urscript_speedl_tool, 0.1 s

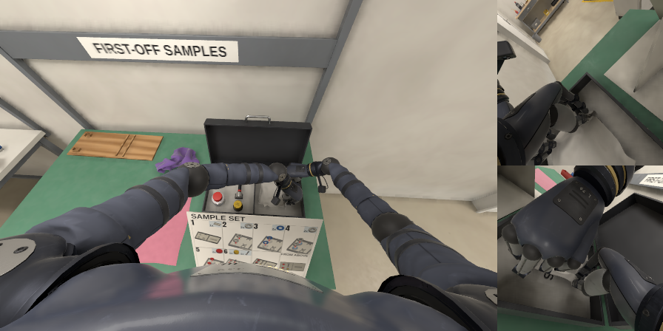R 188 748 387, -20 98 5, -95 -21 23, 0, tips 16 37 125, 17 52 126, 7 50 125, -10 43 56, -22 42 51. L 182 748 284, -10 99 3, -96 -11 24, 0, tips 13 -37 124, 24 -48 125, 6 -50 126, -10 -43 56, -22 -42 51. Base. Head 6 57. Camera 1636, 0 84 54, 100 0 0

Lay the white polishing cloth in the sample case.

speedl(in_tool([-0.005, -0.023, 0.007, 0.00, 0.00, 0.00]), a=5) # right
rq_move(255) # right
set_thumb([0.000, 0.000, 0.000]) # right
set_index([0.000, 0.000, 0.000]) # right
set_middle([0.000, 0.000, 0.000]) # right
set_ring([0.000, 0.000, 0.000]) # right
set_little([0.000, 0.000, 0.000]) # right
speedl(in_tool([0.000, -0.024, 0.012, 0.00, 0.00, 0.00]), a=5) # left
rq_move(255) # left
set_thumb([0.000, 0.000, 0.000]) # left
set_index([0.000, 0.000, 0.000]) # left
set_middle([0.000, 0.000, 0.000]) # left
set_ring([0.000, 0.000, 0.000]) # left
set_little([0.000, 0.000, 0.000]) # left
set_base([0.000, 0.000, 0.00])
set_head([0.00, 0.00])
